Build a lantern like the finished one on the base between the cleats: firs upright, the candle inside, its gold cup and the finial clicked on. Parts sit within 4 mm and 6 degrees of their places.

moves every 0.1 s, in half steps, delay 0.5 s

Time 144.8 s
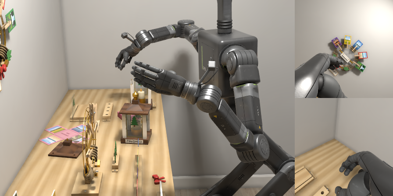C518 R461628773457589482456497590033t515522624i524571625m507571625r490540566l479539559e555582807 L505578565432482571563536569096t515512623i521394624m504394625r487393622l472396602e597656573

R518490479491466506500
R525490478489466506500t500497500i500502500m500503500
R533492480487466505500
R540496482489466506500t500497500i500503500m500503500
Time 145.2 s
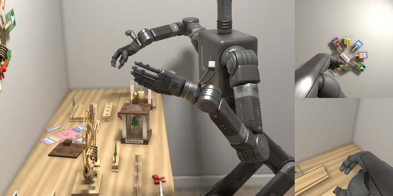C518 R458625768458584465434498575038t515521624i524573625m507574625r490540566l479539559e562579808 L505578565432482571563536569096t515512623i521394624m504394625r487393622l472396602e597656572

R547498481489470504500
R548500483489472502500e542492494
R539504487491480502500
R524508491496486501500
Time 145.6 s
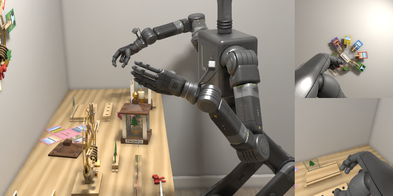C518 R462623764463579451419499559043t515518624i524576625m507576625r490540566l479539559e570574808 L505578565432482571563536569096t515512623i521394624m504394625r487393622l472396602e597656572

R511508494498492500500
hold
hold
hold
